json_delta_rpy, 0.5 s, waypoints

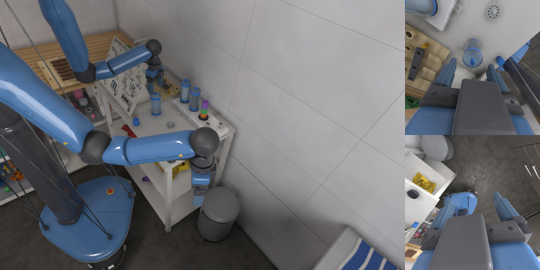R 591 -300 266, 0 0 -100, 0 -100 0, 94. L 392 352 176, 0 0 -100, -45 -89 0, 72. Base. Camera 523 -698 931, 10 69 -72, 99 -4 11

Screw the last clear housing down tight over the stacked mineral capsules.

{"right": {"position": {"x": -0.2, "y": -0.1, "z": 0.1}}, "left": {"position": {"x": -0.7, "y": -1.2, "z": -59.1}, "rotation": {"roll": 0.0, "pitch": 0.0, "yaw": -0.1}}, "base": {"forward": 0.1, "left": -0.1, "turn_left": 0.0}}
